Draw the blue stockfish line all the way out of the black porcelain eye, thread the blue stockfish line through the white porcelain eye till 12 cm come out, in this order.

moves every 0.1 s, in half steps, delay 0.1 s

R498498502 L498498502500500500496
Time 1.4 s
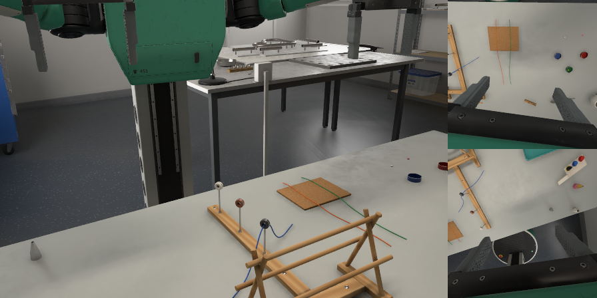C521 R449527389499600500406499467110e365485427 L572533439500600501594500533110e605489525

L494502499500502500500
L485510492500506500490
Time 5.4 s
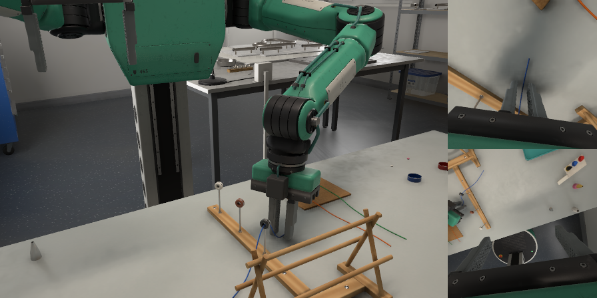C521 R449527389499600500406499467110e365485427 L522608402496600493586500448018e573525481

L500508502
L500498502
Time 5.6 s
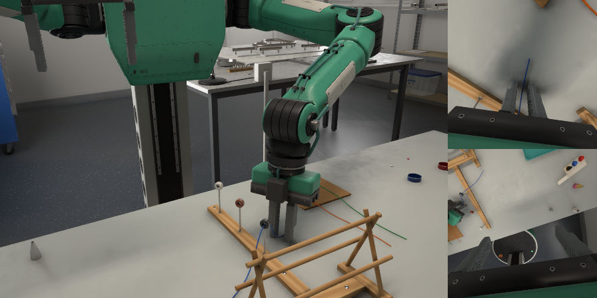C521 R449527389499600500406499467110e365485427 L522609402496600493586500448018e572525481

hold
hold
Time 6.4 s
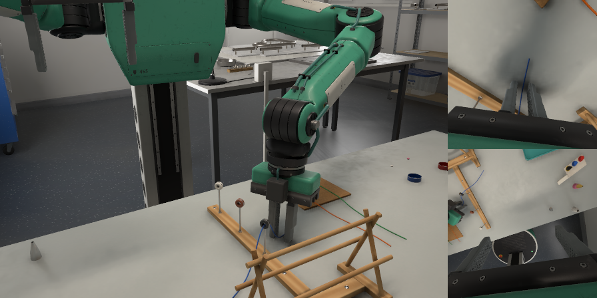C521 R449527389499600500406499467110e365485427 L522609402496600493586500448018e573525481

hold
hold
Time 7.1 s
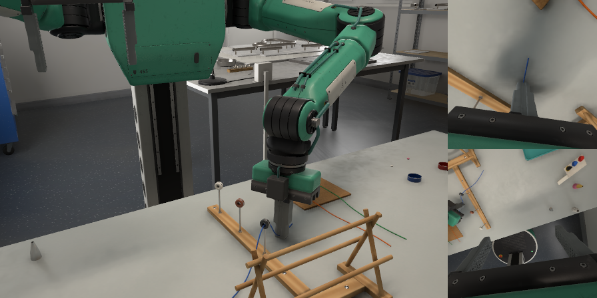C521 R449527389499600500406499467110e365485427 L522606403496600492586500448000e574524482

L505436526500506500500
L504420534500510500500
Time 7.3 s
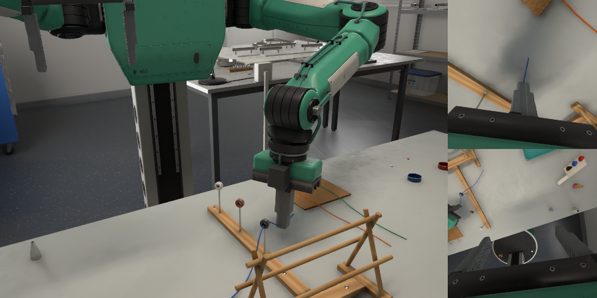C521 R449527389499600500406499467110e365485427 L523600405496600492585500447000e577521484

L503414540500514500500e529454521
L501410544500516500500e529448523
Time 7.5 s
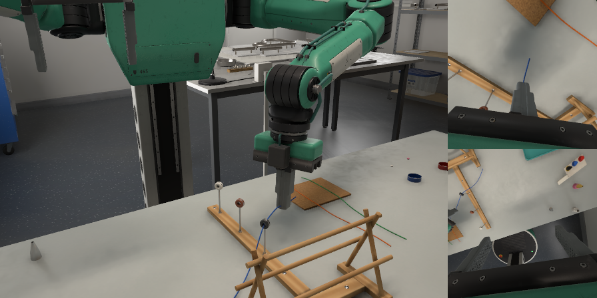C521 R449527389499600500406499467110e365485427 L523591409495600492582499443000e581516486

L496410545502518500500
L485410542502522502500
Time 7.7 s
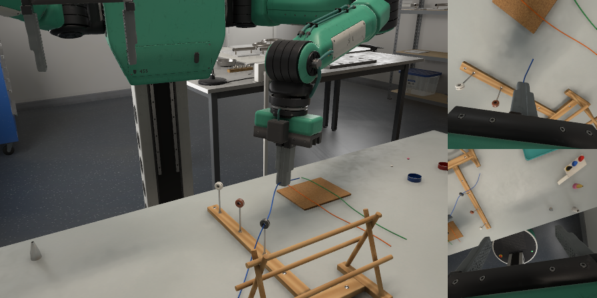C521 R449527389499600500406499467110e365485427 L523581413495600493578500437000e584510489

L477406541500526502500
L469410540500530500500e503456506
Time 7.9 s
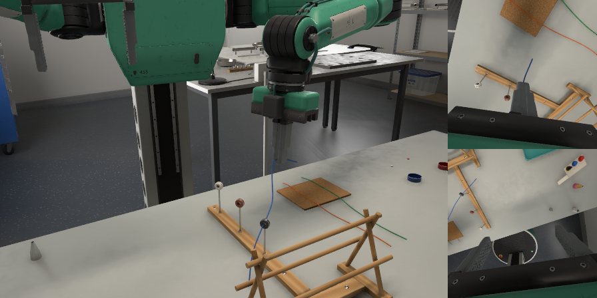C521 R449527389499600500406499467110e365485427 L521572417493600493572500430000e585506491

L463412539500530500500
L456412538500532500500
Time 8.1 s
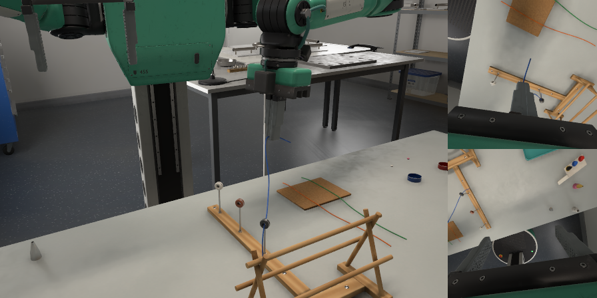C521 R449527389499600500406499467110e365485427 L517562421493600494563500423000e586501491

L459414539502532500500
L460418535502528500500
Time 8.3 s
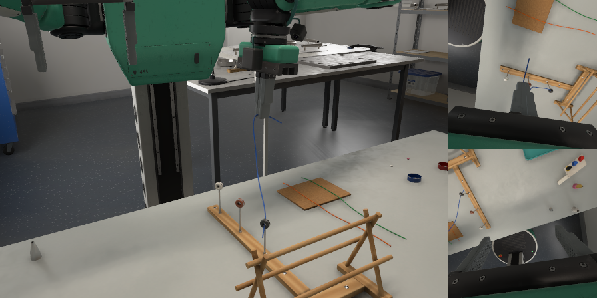C521 R449527389499600500406499467110e365485427 L513555424492600494556500417000e585499491

L466426533500526500500e487462496
L475444525500520500500
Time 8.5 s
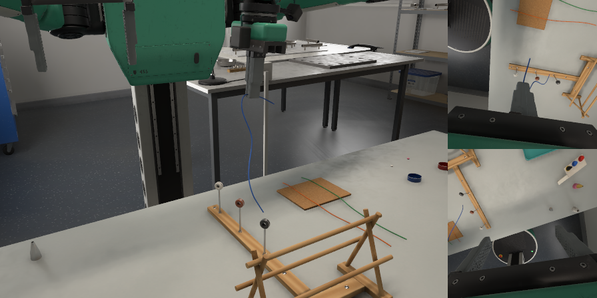C521 R449527389499600500406499467110e365485427 L508545428492600496545500411000e584493491

L484466516500512500500
L493484507
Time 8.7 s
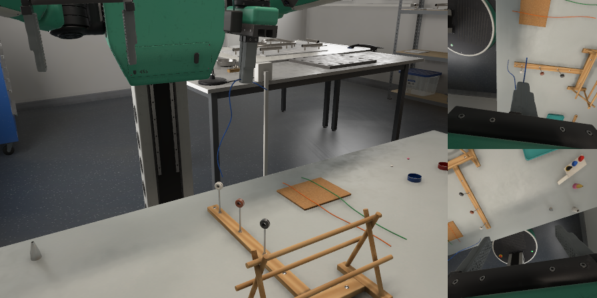C521 R449527389499600500406499467110e365485427 L506541430492600496541500409000e583491491

L499494504
hold
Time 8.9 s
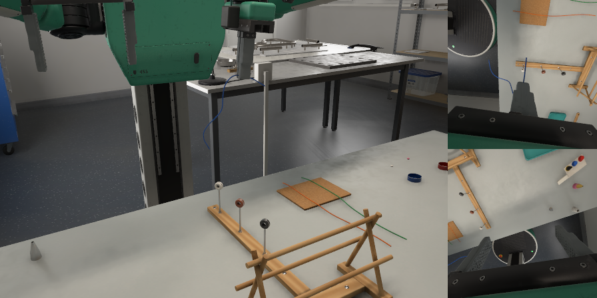C521 R449527389499600500406499467110e365485427 L506540430492600496541500409000e583491491

hold
hold
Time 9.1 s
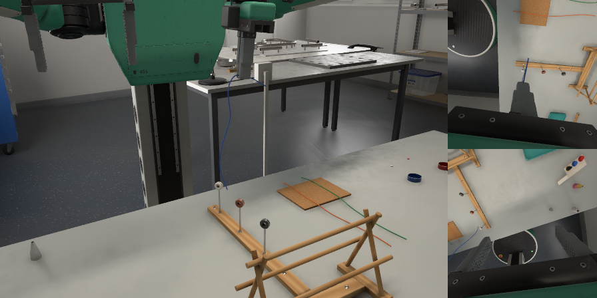C521 R449527389499600500406499467110e365485427 L506540430492600496541500409000e583491491

hold
hold
